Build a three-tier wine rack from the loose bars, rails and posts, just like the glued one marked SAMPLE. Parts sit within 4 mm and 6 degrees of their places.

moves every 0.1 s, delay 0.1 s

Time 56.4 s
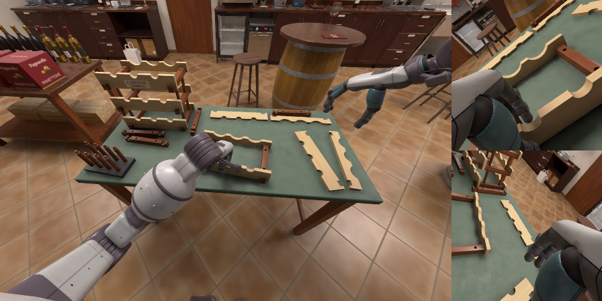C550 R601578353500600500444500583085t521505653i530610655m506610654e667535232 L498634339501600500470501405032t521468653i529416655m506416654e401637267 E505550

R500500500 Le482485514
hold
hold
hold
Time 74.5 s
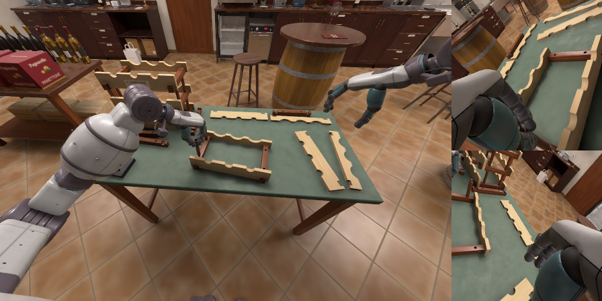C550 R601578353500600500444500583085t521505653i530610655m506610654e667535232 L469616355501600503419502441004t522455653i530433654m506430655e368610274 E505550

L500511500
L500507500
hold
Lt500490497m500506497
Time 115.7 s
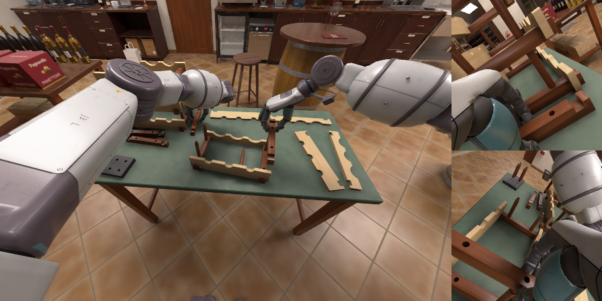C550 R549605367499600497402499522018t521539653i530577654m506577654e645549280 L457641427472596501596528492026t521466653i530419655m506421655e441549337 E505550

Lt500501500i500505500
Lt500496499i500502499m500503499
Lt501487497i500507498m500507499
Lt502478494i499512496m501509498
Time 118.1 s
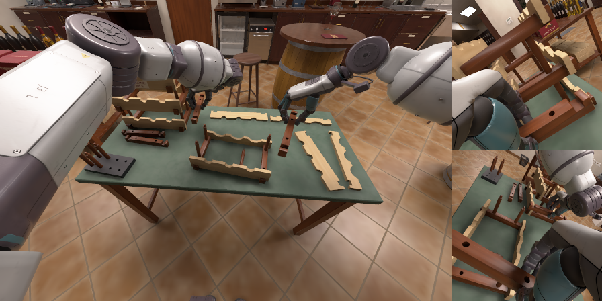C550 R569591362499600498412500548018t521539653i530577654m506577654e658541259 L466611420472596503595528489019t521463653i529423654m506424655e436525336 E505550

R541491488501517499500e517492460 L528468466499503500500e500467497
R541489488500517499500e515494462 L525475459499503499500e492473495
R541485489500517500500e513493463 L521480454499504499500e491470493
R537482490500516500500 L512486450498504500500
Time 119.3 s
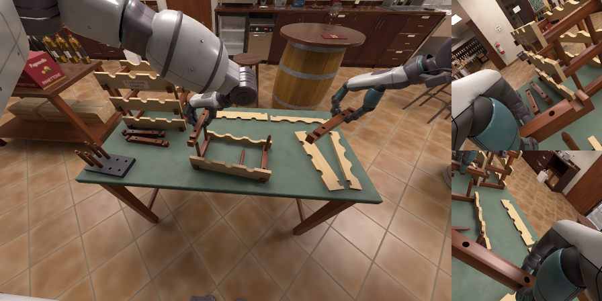C550 R601579353501600500444500583018t521539653i530577654m506577654e667536233 L471604371474596507593527476019t521463653i529423654m506424655e421501330 E505550

L500504499
hold
hold
hold
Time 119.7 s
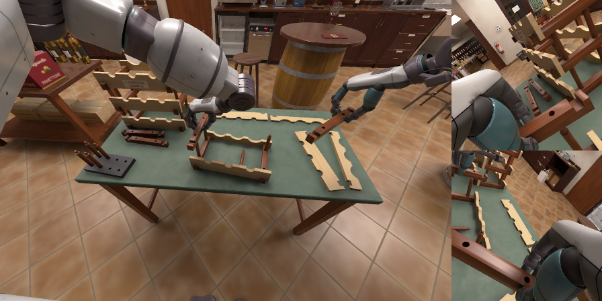C550 R601579353501600500444500583018t521539653i530577654m506577654e667536233 L471606370474596506593527476019t521463653i529423654m506424655e421501330 E505550

hold
hold
L499501500
Lt502477493i500513496m500510496
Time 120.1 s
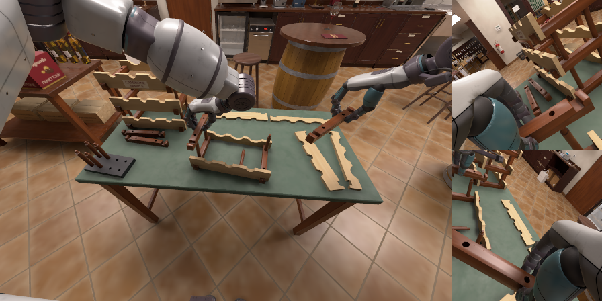C550 R601579353501600500444500583018t521539653i530577654m506577654e667536233 L471606370474596506593527476019t521463653i529423654m506424655e421501330 E505550

hold
hold
L500501500499500498500
L500503500499501496500
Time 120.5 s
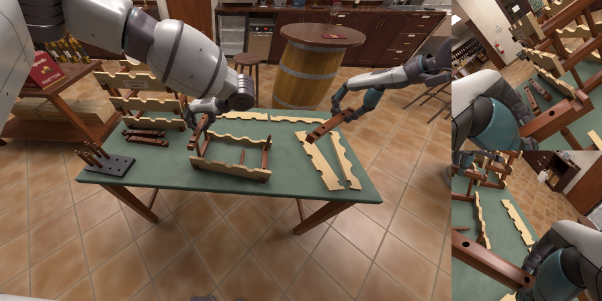C550 R601579353501600500444500583018t521539653i530577654m506577654e667536233 L471607370474596506593526476019t521463653i529423654m505424655e420502330 E505550

L500506500
L499508499
L500510499
L500510500
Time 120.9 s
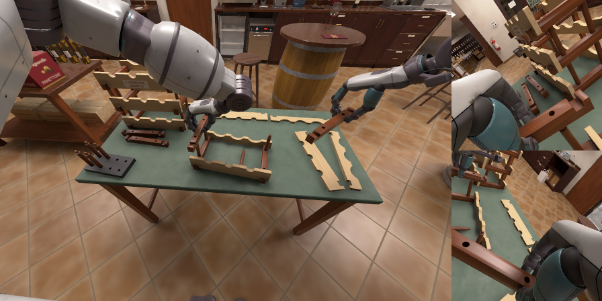C550 R601579353501600500444500583018t521539653i530577654m506577654e667536233 L471610370478597505594523475019t521463653i529423654m505424655e419504330 E505550

L500506500
L500502500
hold
hold
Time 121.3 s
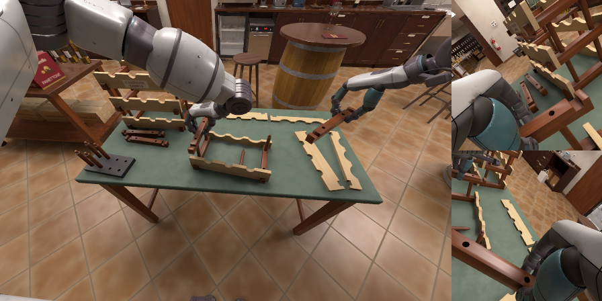C550 R601579353501600500444500583018t521539653i530577654m506577654e667536233 L471612370478597505594523475019t521463653i529423654m505424655e419505330 E505550

Lt501482495i500510497m500507497
L500501500t500494499i500503499m500503499
Lt500501500i500499500m500499500
hold
Li500499500m500499500
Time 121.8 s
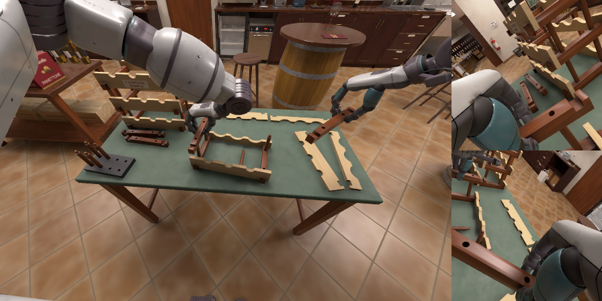C550 R601579353501600500444500583018t521539653i530577654m506577654e667536233 L471612370478597505594523475023t521465654i529422655m505422655e419505330 E505550

L500499500t500501500m500499500
L500491500t500503500i500497500m500497500
L499481502500501500500t500506500i500493500m500492500e496486495
L492470507500504500500t500507500i500491500m500491500e488478490
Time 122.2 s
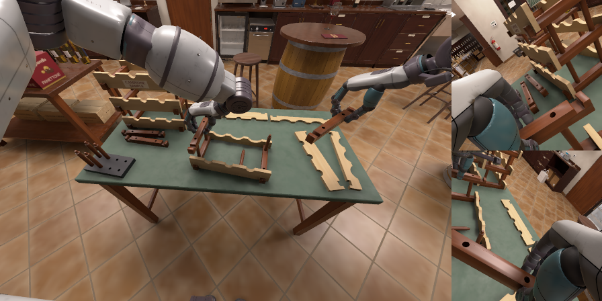C550 R601579353501600500444500583018t521539653i530577654m506577654e667536233 L471606371478597506594523473032t521469653i530417655m505417655e418502329 E505550

L484463512499508499500t500504500i500494500e478474485
L476461518498511499500e468474481
L470460522498514499500m501499500e463474477
L467463523498516500500
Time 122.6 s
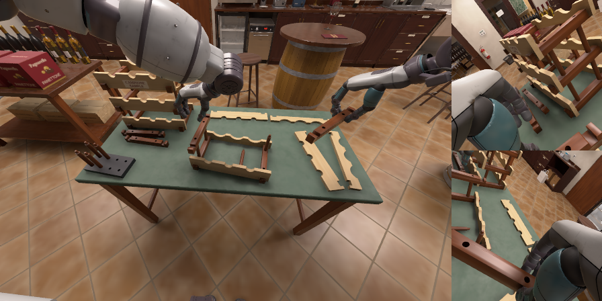C550 R601579353501600500444500583018t521539653i530577654m506577654e667536233 L462592378480598506589521459039t521472653i530412655m505412655e406491322 E505550

L465464523499518500500
L465464522499519499500e446499472
L464465519498519499500e441513472
L462467518498519499500e442520471
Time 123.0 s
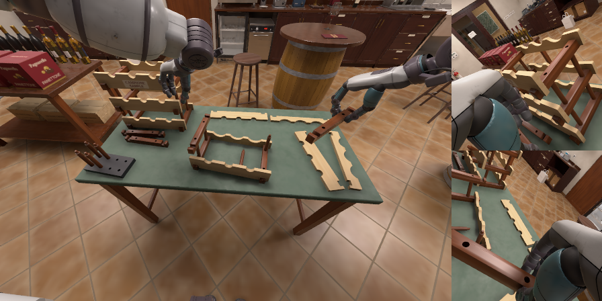C550 R601579353501600500444500583018t521539653i530577654m506577654e667536233 L446575388483598507572518433040t521472653i530412655m506412655e384490310 E505550

L462469516499519499500e444524469
L463472513499519499500e450520467
L464476510499519499500e457515466
L466478508499519499500e459521467
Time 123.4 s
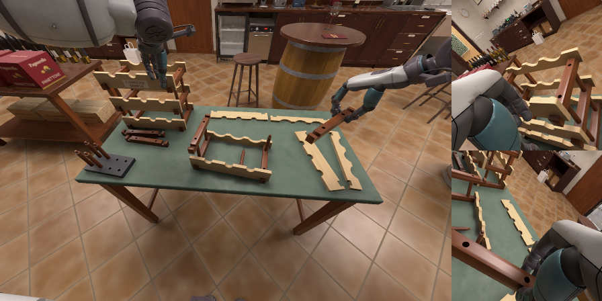C550 R601578353501600500444500583018t521539653i530577654m506577654e667536233 L431563394486599509551515415040t521472653i530412655m506412655e363497297 E505550

L466482505498518499500e462524468
L464488503498518499500e466520467
L465491501499519499500
L466495499499519499500
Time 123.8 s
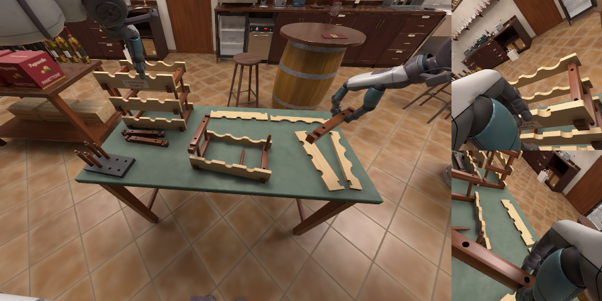C550 R601579353501600500444500583018t521539653i530577654m506577654e667536233 L416558395489599509526511404040t521472653i530412655m506412655e349506283 E505550

L467499496498519499500
L467503494498519499500
L467507491498518498500
L468512489497518498500e481519469
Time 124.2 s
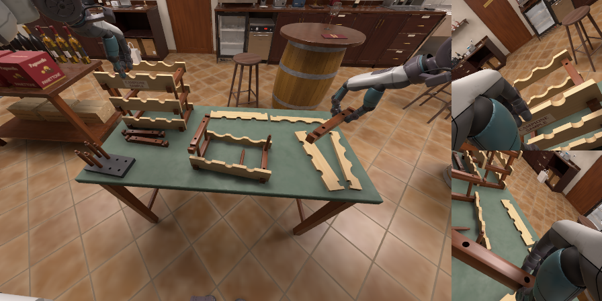C550 R601579353501600500444500583018t521539653i530577654m506577654e667536233 L403560392493599508498508400040t521472653i530412655m506412655e339515270 E505550

L468516487497519499500e483517469
L469520484498519499500
L469523481498518499500
L469527479497518499500
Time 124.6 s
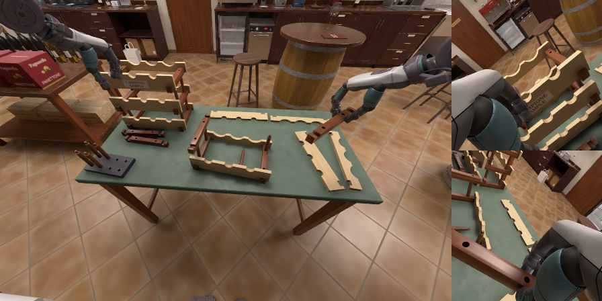C550 R601579353501600500444500583018t521539653i530577654m506577654e667536233 L390568385496600506471505405040t521472653i530412655m506412655e332523257 E505550

L469531477497519499500
L470534475497519499500
L471535472497518499500
L472536470497518499500
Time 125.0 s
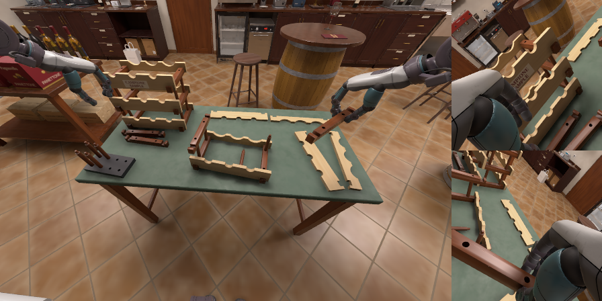C550 R601579353501600500444500583018t521539653i530577654m506577654e667536233 L377583374498600504445503416040t521472653i530412655m506412655e328532245 E505550

L473537469496518499500
Rt504527491m500492498 L474538468496517499500
L476539469497516499500
L480538472497513500500
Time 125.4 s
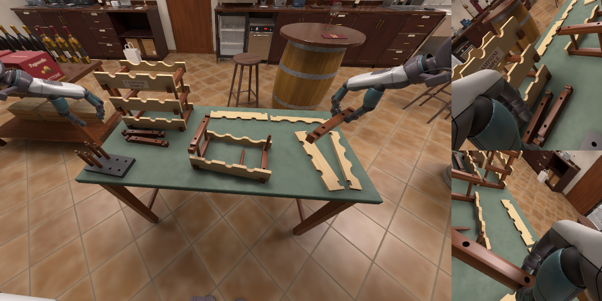C550 R601579353501600500444500583018t521538653i530577654m506577655e667536233 L368596362500600501428501430040t521472653i530412655m506412655e326538236 E505550

L485536477497511500500
L491530486498507500500
L496523493499503500500
L499512498
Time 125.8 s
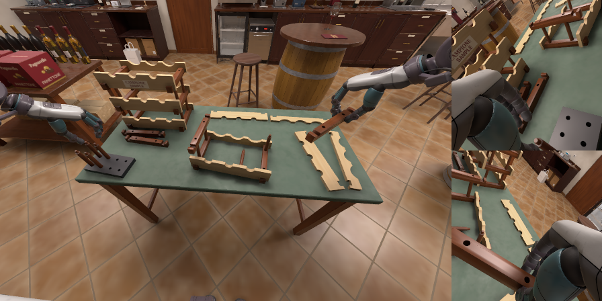C550 R601579353501600500444500583018t522538653i530577654m506577655e667536233 L363609355501600499421500439040t521472653i530412655m506412655e325539233 E505550

L500504499
hold
hold
hold
hold
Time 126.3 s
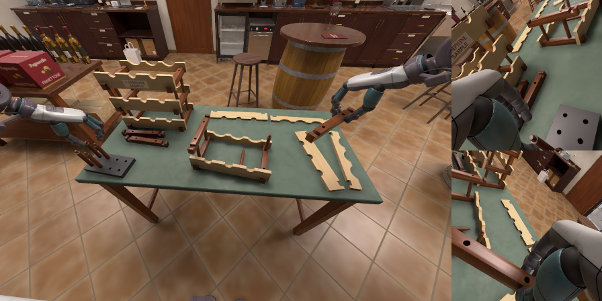C550 R601579353501600500444500583018t522538653i530577654m506577655e667536233 L363610355500600499421500439040t521472653i530412655m506412655e325539233 E505550

L500507500t500495500i500503500m500504500
L500513500t500494500i500505500m500506500
L500517500t500494500
L500517500t500495500i500505500m500506500
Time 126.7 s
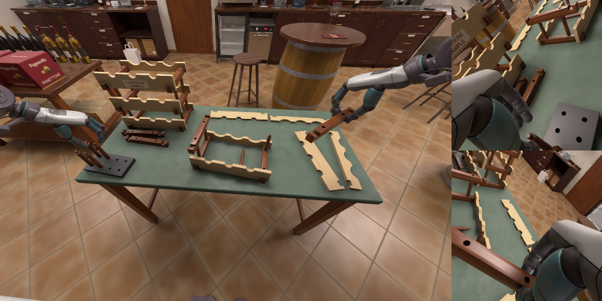C550 R601579353501600500444500583018t522538653i530577654m506577655e667536233 L363616355501600499421500438028t521466653i530417655m506418655e325539234 E505550

L500516500t500496500i500505500m500506500
L500514500t500495500i500505500m500506500
L500508500t500495500i500505500m500506500
L500503500t500495500i500505500m500506500
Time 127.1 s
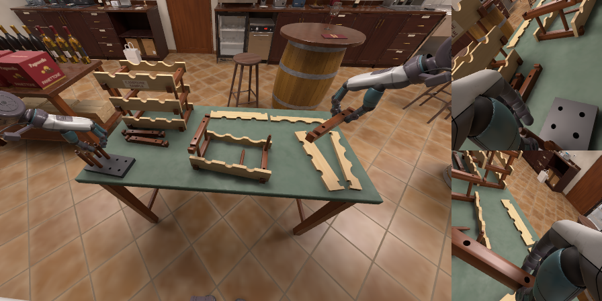C550 R601579353501600500444500583018t522538653i530577654m506577655e667536233 L363620355501600499421500438017t521461654i529422655m506424655e326539235 E505550

Lt500495500i500505500m500506500
Lt500495500i500505500m500506500
Lt500495500i500505500m500506500
Lt500499499i500501500m500502499
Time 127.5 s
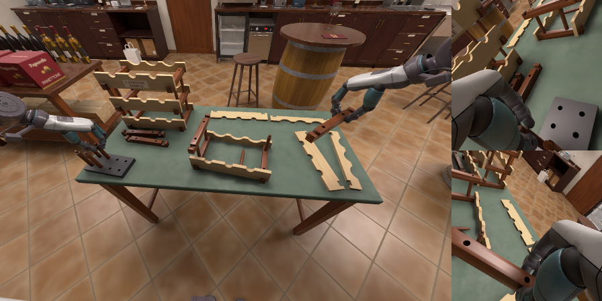C550 R601579353501600500444500583018t522538653i530577654m506577655e667536233 L363621355501600499421500438007t522457654i530428655m506431656e326539235 E505550

Lt500493498i500503499m500502498
Lt501488496i500506497m500503497
Lt501484495i500509496m500505497
hold
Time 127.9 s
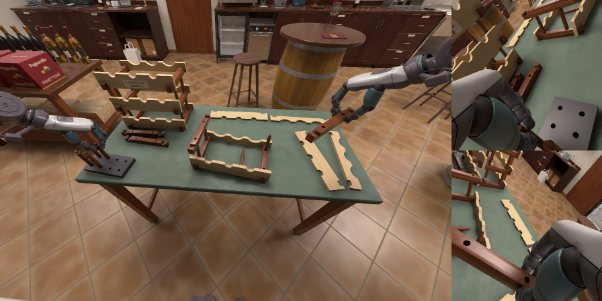C550 R601579353501600500444500583018t522538653i530577654m506577655e667536233 L363621355501600499421500438005t522455653i530429654m506431654e326539235 E505550

Lt500490497i500506498m500504499
hold
hold
L500499499
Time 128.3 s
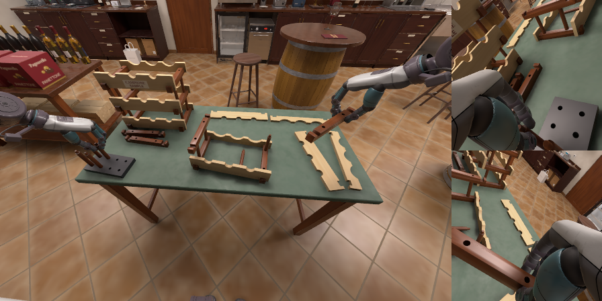C550 R601579353501600500444500583018t522538653i530577654m506577655e667536233 L363621355501600499421500438005t521455653i530429654m505431655e326539235 E505550

hold
hold
hold
Rt502527491m500492497 L500495500
L500489500
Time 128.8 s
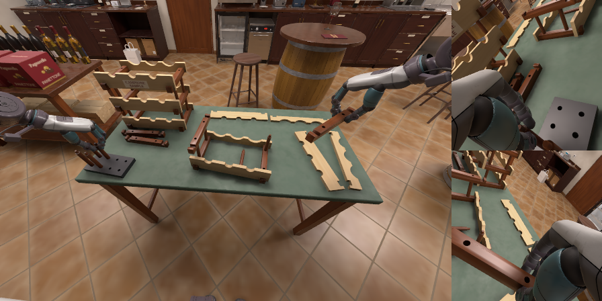C550 R601579353501600500444500583018t522538653i530577654m506577655e667536233 L363620355501600499421500438005t521455653i530429654m505431655e325539234 E505550

L501483500
L504480498500501500500
L515478493500502500500
L528478489500503500500
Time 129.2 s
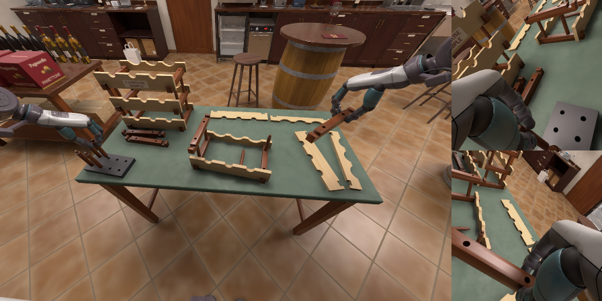C550 R601579353501600500444500583018t521538653i529576654m505577655e667536233 L366612353501600499420500440005t521455653i530429654m505431655e325539232 E505550

L540481485500505500500
L548485482500506499500t501489497i499507498m501505498
L551489481500506499500t501488496
L552492482500506499500t501486495i499509497m501506497
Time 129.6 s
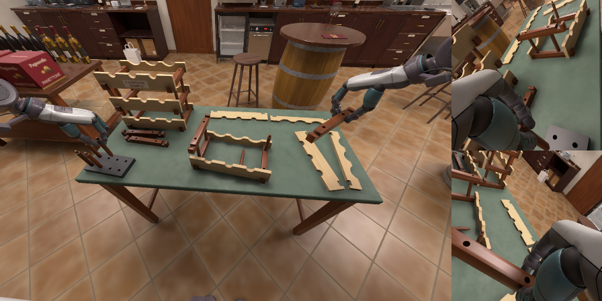C550 R601579353501600500444500583018t521538653i529576654m505577655e667536233 L382605347500600500416500445005t522455653i530429654m506431655e325539230 E505550

L553495483500507499500t501486496
L554497484500507499500
L554497486500507499500
L554498487500506499500
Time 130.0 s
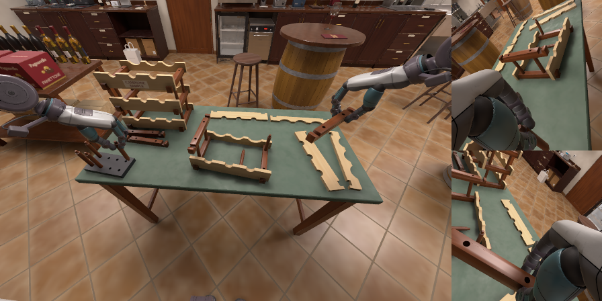C550 R601579353501600500444500583018t521538653i529576654m505577655e667536233 L405603340500600500412500453005t522455653i530429654m506431655e325538234 E505550

L555498487500506499500
L555498489500507499500
Re501500500 L555497490500507499500e507489533
L555497491500507499500e509486538
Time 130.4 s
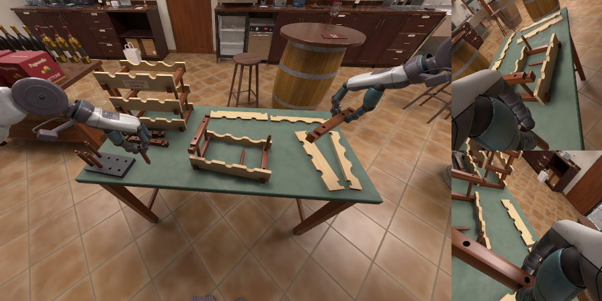C550 R601579353501600500444500583018t521538653i529576654m505577655e667536233 L431603334501600500407500463005t522455653i530429654m506431655e328536246 E505550

L556496493501507499500
L556498493500506499500
L556497494500506499500
L556496496501507499500e522485549
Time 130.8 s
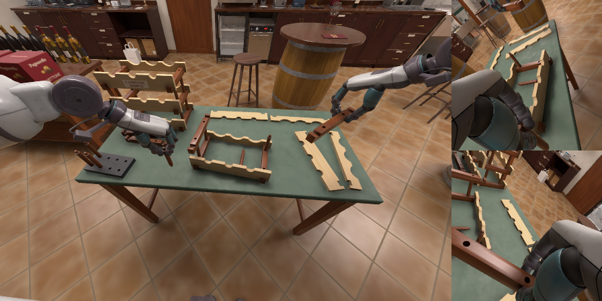C550 R601578353501600500444500583018t521538653i529576654m505577655e667536233 L455601330501600500404501472005t522455653i530429654m506431655e334530266 E505550

L556496497501507499500e528484551
L556496499501506499500e531484551
L556496499500506499500
L556496501500507499500
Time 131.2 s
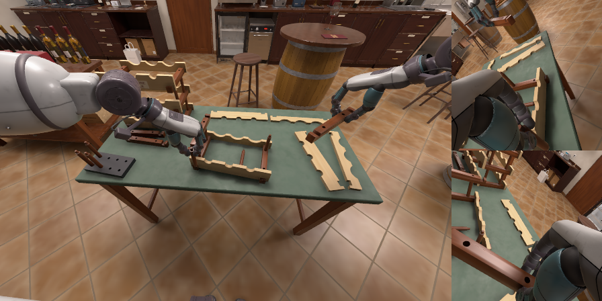C550 R601579353501600500444500583018t521538653i529576654m505577655e667536233 L478599329501600500402501481005t522455653i530429654m506431655e348523288 E505550

L556495503501507499500e541488548
L556496503501506499500e544488546
L555496504501506499500e545491542
L555498505500507499500e547495539
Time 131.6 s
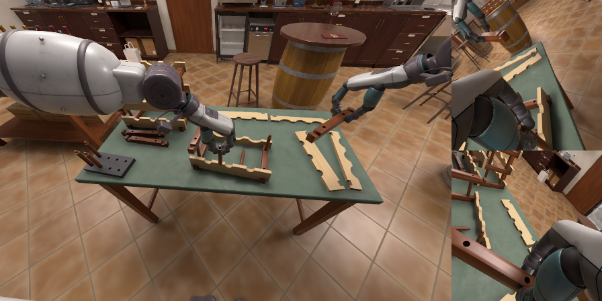C550 R601578352501600500444500583018t521538653i529576654m505577655e667536233 L502597330501600501400501491005t522455653i530429654m506431655e367518307 E505550

L555501507500506499500e549499537
Ri500482494m501491496 L555504509501506499500e550500534
L554511509501506499500e550505531
L551515510501506499500e548509527
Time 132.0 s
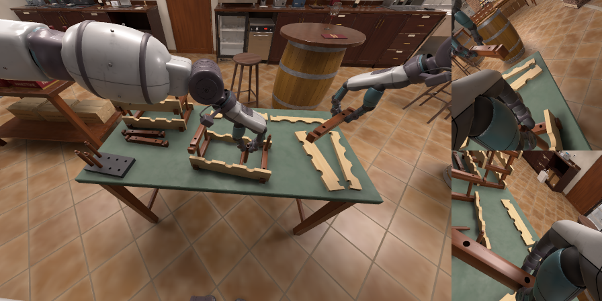C550 R601579353501600500444500583018t521538653i530576655m506577654e667536233 L526600334501600501400501501005t522455653i530429654m506431655e390519323 E505550

L542525509501505499500e542517522
L531531507501503499500e532520516
L516529505e518518509
L505522503e508513504
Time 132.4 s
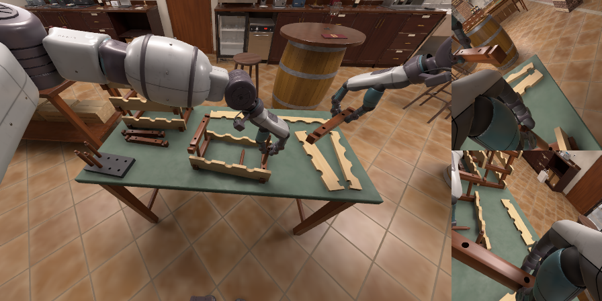C550 R601579353501600500444500583018t521538653i530576655m506577654e667536233 L540611336501600501400501506005t522455653i530429654m506431655e404525330 E505550

L500513501500500499500e501507501
hold
hold
hold
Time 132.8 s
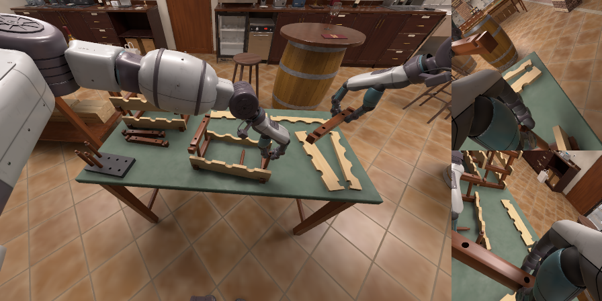C550 R601579353501600500444500583018t521538653i530576655m506577654e667536233 L540614337502600501400502506005t522455653i530429654m506431655e405528331 E505550

L499502501
L498504502
L498507501
L499508500
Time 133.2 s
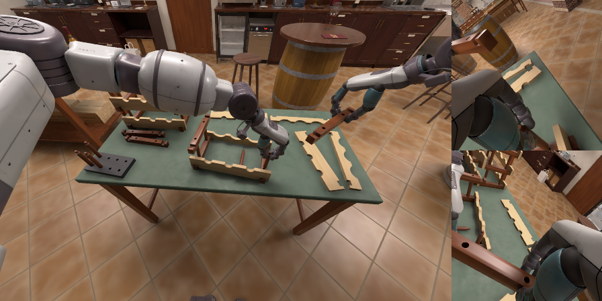C550 R601579353501600500444500583018t521538653i530576655m506577654e667536233 L540616337502600501400502506005t522455653i530429654m506431655e405529330 E505550

L500510500
L501510501
L500507500
L500502500
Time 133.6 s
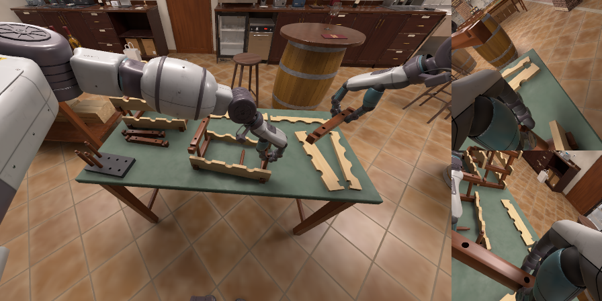C550 R601579353501600500444500583018t521538653i530576655m506577654e667536233 L540619337502600501400502506005t522455653i530429654m506431655e405531331 E505550

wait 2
Lt501490497i500506498m500504498
L500501500t500497499i500502499m500501499
Rt504527490 Lt500501500i500499500m500499500
hold
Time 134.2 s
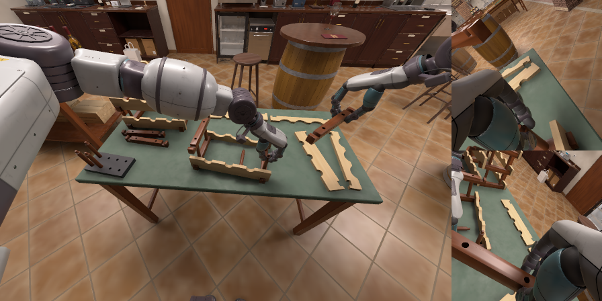C550 R601579353501600500444500583018t521538653i530576655m506577654e667536233 L540619337502600501400502506007t522456653i530428654m506430655e405531331 E505550

Lt500501500i500499500m500499500
L500498499i500499500m500499500
L500490499t500503500i500497500m500497500
R499500500 L498480501t500507500i500493500m500491500e496488498
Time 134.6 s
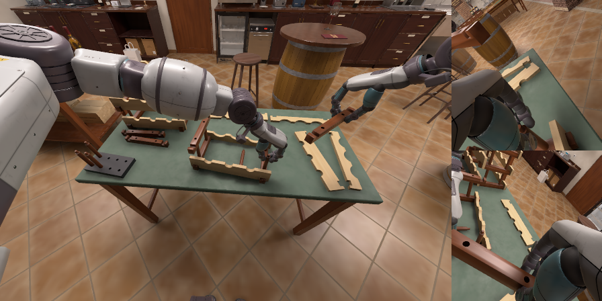C550 R601579353501600500444500583018t522539653i530577655m506577654e667536233 L540617337502600501400502506012t521459653i530425654m506428655e405530330 E505550

R491504502500497501500 L489472503499498500500t500509500i500490500m500488500e487482494
R482508504500492501500 L478470505499495500500t500508500i500491500m500490500
R470513508499488500500 L463476509500493500500i500495500
R461516510499485500500e491503532 L451486513500491500500i500499500e455490477
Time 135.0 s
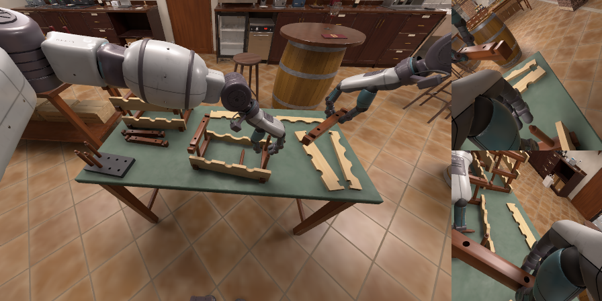C550 R593582355500600500435500576018t522539653i530577655m506577654e665537239 L531606339502600501400502500031t521467653i530416654m506416655e395523326 E505550

R455517512499483501500e488504537 L445492515499490500500e453493474
R453515513500481501500e485506540 L444495514499489501500e454496473
R452514513499480501500e482508544 L445494513499489501500e455498470
R453511513499481502500e480508543 L446491514500490501500e456497469
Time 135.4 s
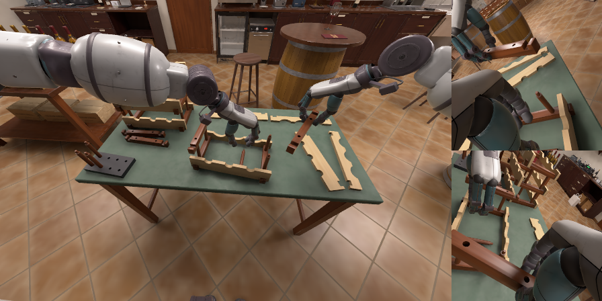C550 R571589361499600499415500553018t522539653i530577655m506577654e659540256 L505603346502600500402502482031t521468653i530416654m506416655e374521314 E505550

R452513512499481502500e477510544 L446490514499490501500e460498467
R453517512500481501500e475512543 L446489513499489501500e463499466
R459524511500484501500e476514537 L447487513500489501500e465499465
R468529509499487501500e479515529 L447487513500490501500e467500464
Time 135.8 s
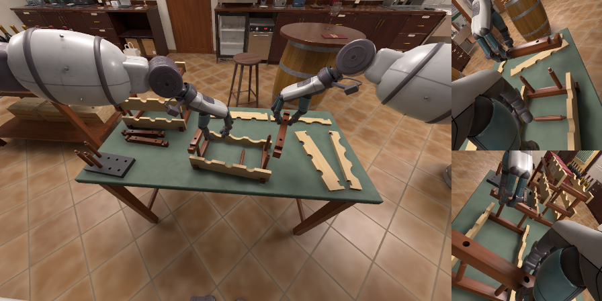C550 R553598366498600497404499529018t522539653i530577655m506577654e650545274 L482598352502600500406502467031t521468653i530416654m506416655e358521299 E505550

R481528505499492501500 L447485514499490501500e469501464
R492522502 L447485513499490501500e473502465
R499512500 L448484513500490501500e475501465
R500503499501500500500 L448484512500489501500e478504467
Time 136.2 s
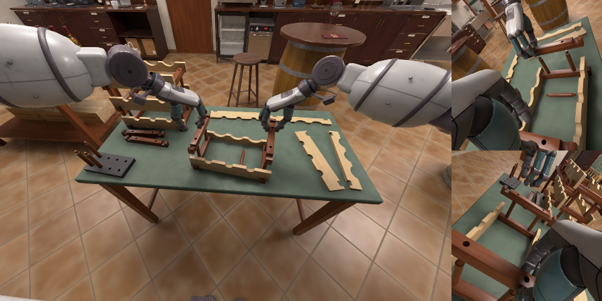C550 R549606367497600496403498524018t522539653i530577655m506577654e645549279 L462592357501600500411501455031t521468653i530416654m506416655e345522283 E505550

L447484513499489501500e480505468
L447485514499490501500e483503470
L447486514499490501500e485504472
L448485513500490501500e487504473
